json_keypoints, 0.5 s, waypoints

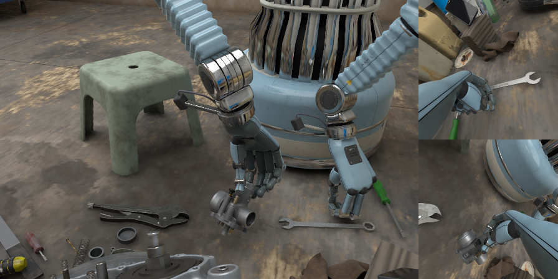R 496 -73 131, 61 4 -79, -77 30 -57, 27, tips 17 71 126, 25 115 127, 7 114 127, -11 107 122, -28 110 106. L 357 115 26, -28 -24 -93, -71 -60 37, 0, tips 17 -77 125, 25 -89 127, 7 -91 127, -10 -65 58, -22 -62 51. Camera 1048 31 581, -82 -26 -52, -30 95 0
{"right": {"points": [423.1, -77.8, 226.4, 514.0, -80.2, 144.5, 477.8, -66.0, 117.6], "thumb": [16.7, 71.0, 126.1], "index": [25.2, 115.4, 126.6], "middle": [6.6, 114.1, 126.9], "ring": [-11.1, 107.1, 122.5], "little": [-28.0, 109.9, 106.1]}, "left": {"points": [390.8, 142.9, 137.3, 349.5, 108.6, 29.5, 363.7, 120.6, 22.1], "thumb": [16.5, -77.2, 124.9], "index": [24.9, -88.9, 126.6], "middle": [7.0, -91.1, 126.6], "ring": [-10.0, -64.6, 57.8], "little": [-22.0, -62.1, 50.6]}}

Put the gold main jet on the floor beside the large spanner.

{"right": {"points": [422.6, -77.9, 227.1, 508.1, -78.2, 141.3, 483.1, -68.4, 122.6], "thumb": [17.5, 84.4, 123.0], "index": [23.8, 98.3, 123.4], "middle": [6.2, 103.4, 123.7], "ring": [-11.1, 107.6, 122.4], "little": [-27.9, 109.8, 106.1]}, "left": {"points": [390.6, 142.8, 128.2, 349.3, 108.4, 20.4, 363.5, 120.4, 13.0], "thumb": [16.6, -78.0, 124.8], "index": [24.4, -89.1, 126.5], "middle": [6.9, -90.2, 126.3], "ring": [-10.3, -64.8, 57.9], "little": [-21.2, -61.9, 50.7]}}
